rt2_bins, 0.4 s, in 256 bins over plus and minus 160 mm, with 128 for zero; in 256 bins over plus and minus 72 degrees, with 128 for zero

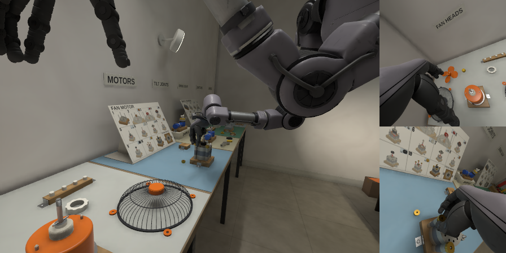R 391 -453 106, 0 0 -100, 39 -92 0, 17, tips 14 31 124, 22 63 125, 5 62 124, -12 42 57, -28 40 52. L 603 158 395, 0 0 -100, -100 0 0, 96, tips 15 12 123, 26 -105 124, 5 -106 125, -16 -106 122, -40 -102 103. Base. Camera 468 399 360, -5 -98 -20, -100 4 5

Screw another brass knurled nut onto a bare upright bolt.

0 127 129 128 128 128 212 213 128 128 128 128 127 128 128 128 128 128 128 128 128 128 128 128 128 128 128 128 128 0 128 128 128 128 128 128 128 128 128 128 128 128 128 128 128 128 128 128
